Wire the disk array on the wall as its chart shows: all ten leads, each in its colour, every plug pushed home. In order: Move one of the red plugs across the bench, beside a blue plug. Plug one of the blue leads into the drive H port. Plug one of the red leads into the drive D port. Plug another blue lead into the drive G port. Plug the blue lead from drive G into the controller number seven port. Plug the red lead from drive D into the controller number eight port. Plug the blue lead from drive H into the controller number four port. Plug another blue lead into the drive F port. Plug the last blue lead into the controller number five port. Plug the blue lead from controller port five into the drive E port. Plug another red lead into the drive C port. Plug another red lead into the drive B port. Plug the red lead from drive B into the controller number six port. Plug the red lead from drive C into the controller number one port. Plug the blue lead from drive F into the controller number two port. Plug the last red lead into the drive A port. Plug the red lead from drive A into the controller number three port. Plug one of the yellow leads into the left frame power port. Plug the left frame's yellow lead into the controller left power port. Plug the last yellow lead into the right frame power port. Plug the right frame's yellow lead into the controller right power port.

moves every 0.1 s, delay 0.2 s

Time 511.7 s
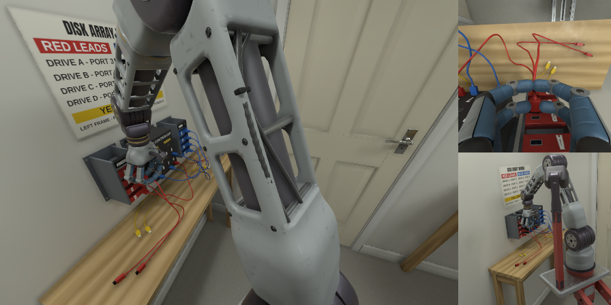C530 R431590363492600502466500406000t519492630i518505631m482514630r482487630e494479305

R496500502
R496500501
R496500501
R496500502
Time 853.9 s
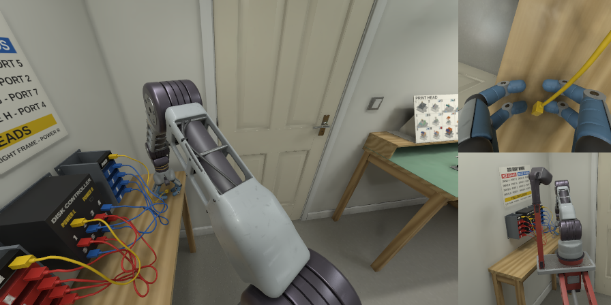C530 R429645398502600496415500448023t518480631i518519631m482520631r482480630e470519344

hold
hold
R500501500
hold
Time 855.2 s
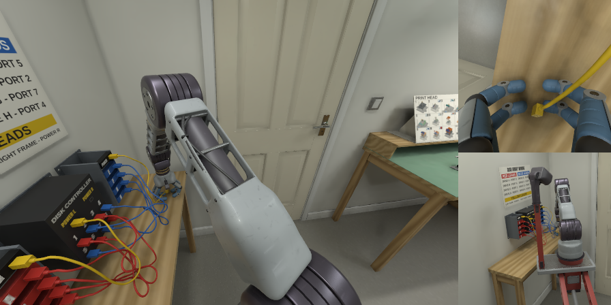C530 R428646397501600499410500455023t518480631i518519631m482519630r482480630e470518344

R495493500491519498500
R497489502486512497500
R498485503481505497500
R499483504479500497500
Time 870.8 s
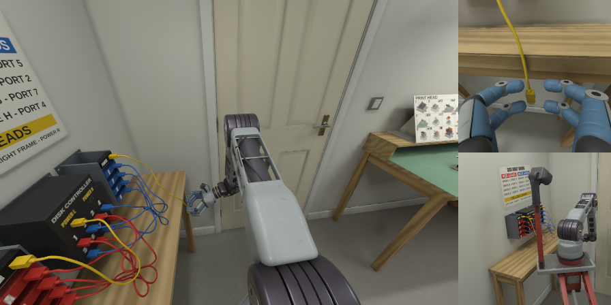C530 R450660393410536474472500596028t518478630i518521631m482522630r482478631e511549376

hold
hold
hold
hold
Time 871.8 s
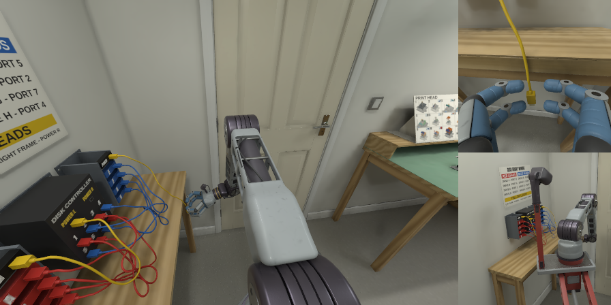C530 R450660391407529476474497597028t518478630i518521631m482522630r482478631e512552376

R495499496501502509500
R496500498500502507500
R498500499
hold
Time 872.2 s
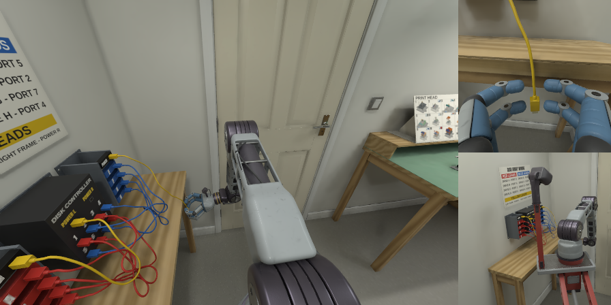C530 R448659390404517480478493597028t518478630i518521631m482522630r482478631e511557377

hold
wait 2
R501499500500501501500
R502499500500501503500
R503499500499502504500
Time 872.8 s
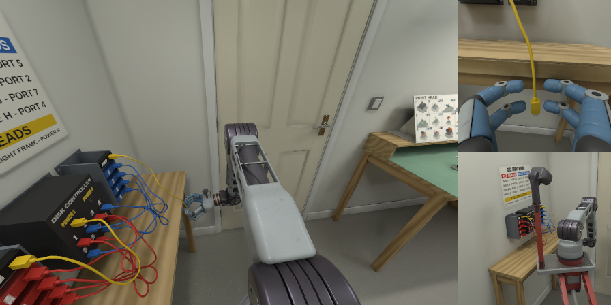C530 R447659389403515480479493597028t518478630i518521631m482522630r482478631e511558377

R503498501499502504500
hold
hold
hold
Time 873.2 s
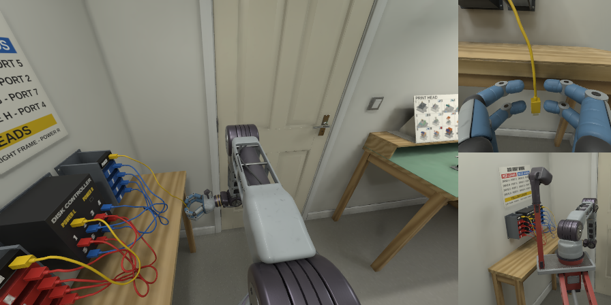C530 R449658390402510483482493598028t518478630i518521631m482522630r482478631e513560378

hold
Rt500503500i500498500m500498500r500502500
Rt500507500i500495500m500495500r500505500
Rt500506500r500505500
Ri500495500m500495500r500505500
Rt500502500i500495500m500495500r500505500
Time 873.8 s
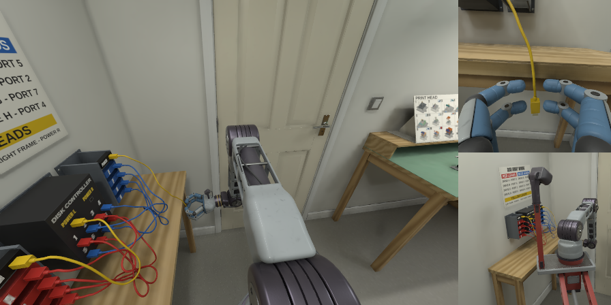C530 R449658390402510483482493598020t518483630i518519631m482519631r482481631e512560378

Rt500502500i500495500m500495500r500505500
Rt500503500i500495500m500495500r500505500
Rt500503500i500495500m500501500r500500499
Rt500504500i500495500m500501499r500500499
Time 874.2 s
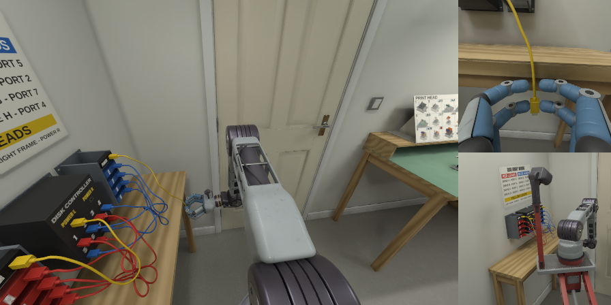C530 R449658390402510483482493598011t518486630i518513631m482514631r482486631e512560378

Rt500504500i500495500
Rt500504500i500495500
Rt500504500i500495500
Rt500504500i500494500
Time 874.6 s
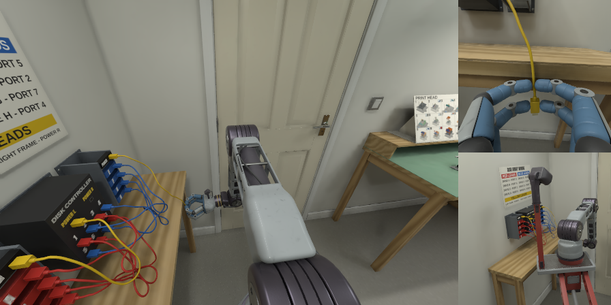C530 R449658390402510483482493598001t518490631i518507631m482515631r482486631e512560378

Rt500505499i500494499
Rt500504496i500493495m500494497r500506497
Rt500511491i500482486m500483491r500517490
Rt500517485i500474477m500475483r500525483
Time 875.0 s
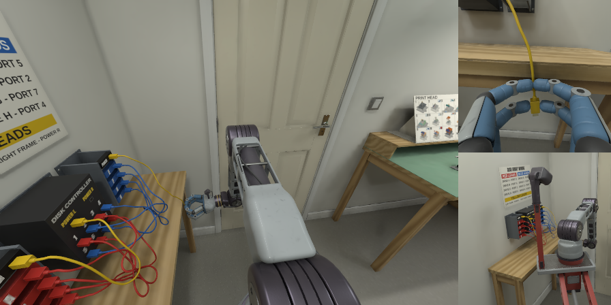C530 R449658390402510483482493598000t518491633i518506633m482515630r482486631e512560378

Rt500519485i500472476m500474482r500526481
hold
Rm500475483
hold
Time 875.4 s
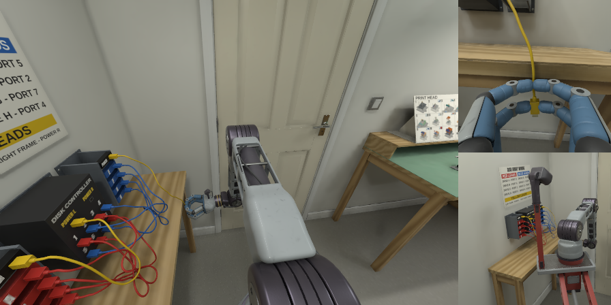C530 R449658390402510483482493598000t519492631i518505631m482513629r482487630e512560378

R502498500
R504495500
R507492501
R508491502
R508491502
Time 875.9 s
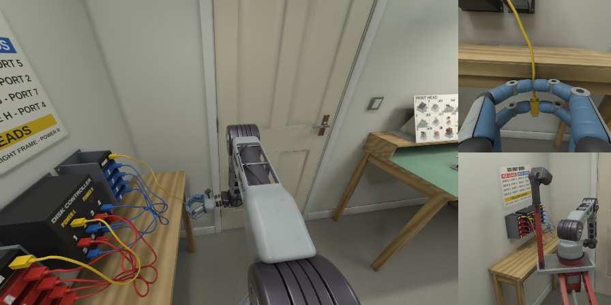C530 R450657390402510483482493598000t519492631i518505631m482513629r482487630e514558378

R506493501
hold
R501499500
hold
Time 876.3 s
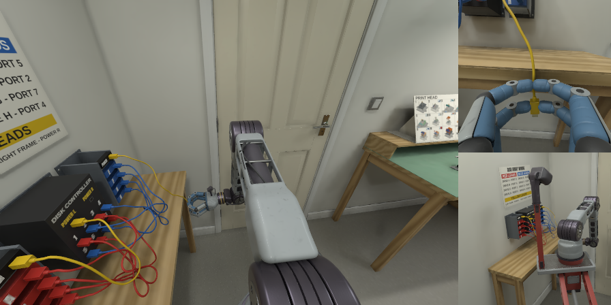C530 R452653390402510483482493598000t519492631i518505631m482513629r482487630e516555378

hold
R500494501500499497500
R501486502501498493500
R502472503503497486500
R502462504504495480500
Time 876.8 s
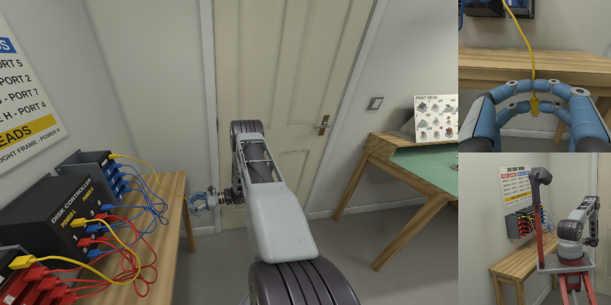C530 R453652391403513482481493598000t519492631i518505631m482513629r482487630e516551376

R501450506506491475500
R499446506507487472500
R496442505510483470500r500527481
R494444505512481470500
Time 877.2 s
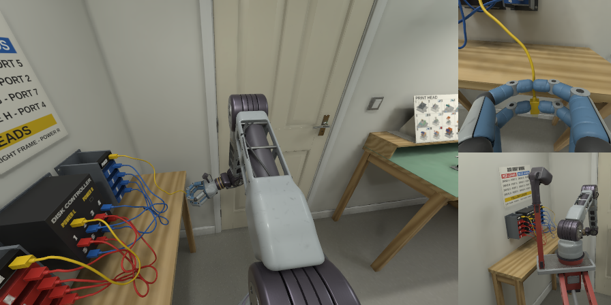C530 R454636392413542475470494595000t519492631i518505631m482513629r482487630e513521364

R494444504514479471500
R494445502515477473500m500475482
R495444499516475477500
R497445495516473480500
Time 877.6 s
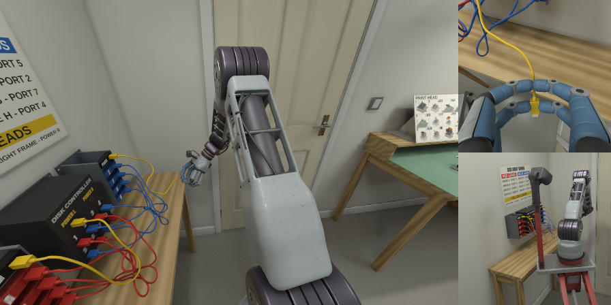C530 R453614394446577466443496582000t519492632i518505631m482513630r482487630e504500345

R499445491516471484500
R499446487515469488500
R501446484515468491500
R502448481514467493500
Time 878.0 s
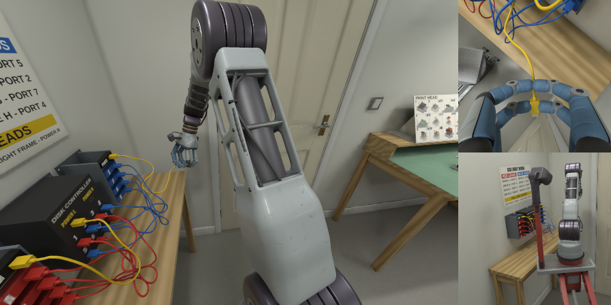C530 R453591391480594473416498554000t519492632i518505631m482513630r482487630e500489329

R504453474512464495500
R505461468510461497500
R506467460508459500500t500519484
R506472456506457501500
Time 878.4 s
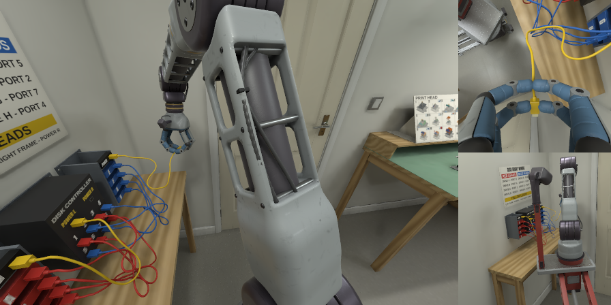C530 R454571383499599487400499507000t519492632i518505631m482513630r482487630e503479311

R501479455504457501500
R493488456502459501500
R484497457501461500500r500527480
R477504457500463500500
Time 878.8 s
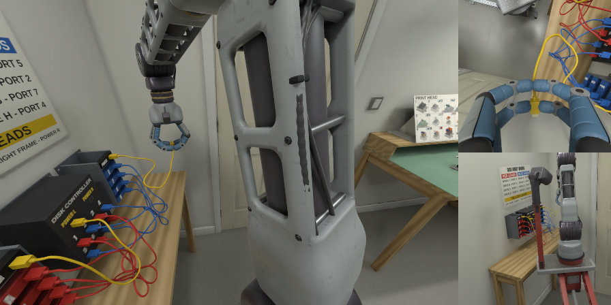C530 R455561365502600497414500449000t519492632i518504631m482513630r482487630e510472294

R472509458500464500500
R470512460499464500500
R468518466499465500500
R466525472499466500500
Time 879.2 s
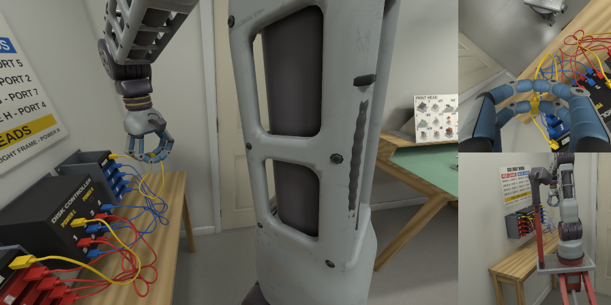C530 R444563346504600499458501409000t519492632i518504631m482513630r482487630e510471288

R465531479499469500500
R466534485499473500500
R469531491499481500500
R474524494500488500500
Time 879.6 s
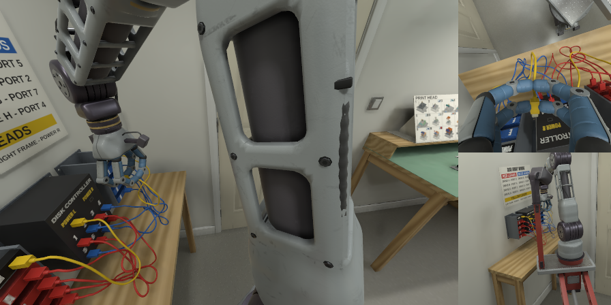C530 R431573337505600500497500400000t519492632i518504631m482513630r482487630e500474290

R482515496500494500500
R489508498
R495503500
R498501500500500501500
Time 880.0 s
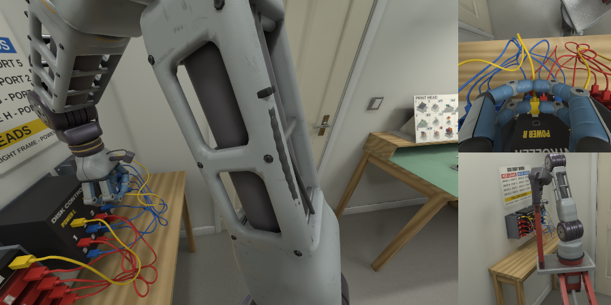C530 R422582335506600500514500401000t519492632i518504631m482513630r482487630e492477293

hold
hold
hold
hold
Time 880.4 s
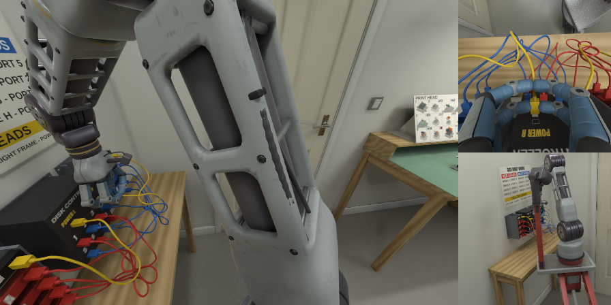C530 R421583335505600500514500401000t519492632i518504631m482513630r482487630e491477293

R499500500
R497500499
R495500499
R494500498
R495500499
R496499499
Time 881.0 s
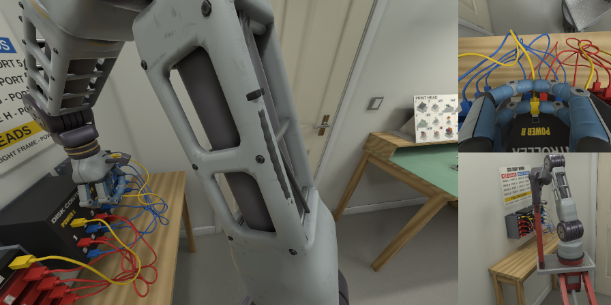C530 R419583334505600500514500401000t519492632i518504631m482513630r482487630e490477293

R496499500
R495500499
R495501499
R496500499
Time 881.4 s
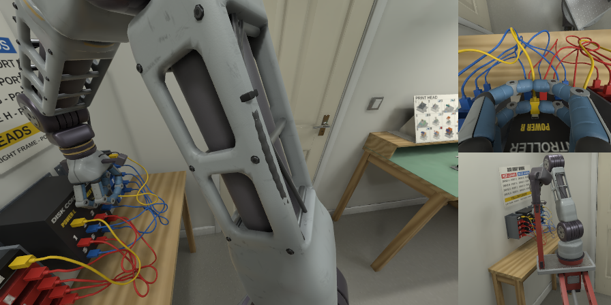C530 R418583334505600500514500401000t519492632i518504631m482513630r482487630e489478293

R495500499
R494500499
R492500499
R491500499
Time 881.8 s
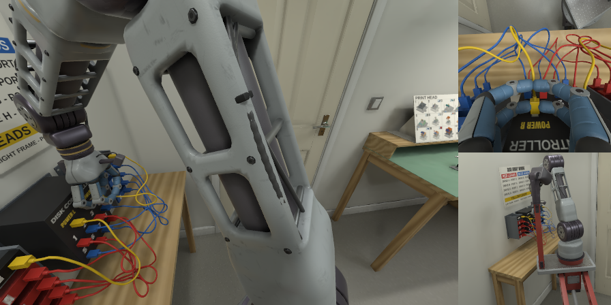C530 R417583334505600500514500401000t519492632i518504631m482513630r482487630e488478294

R490500499
hold
R494500499m500474482
R498499500
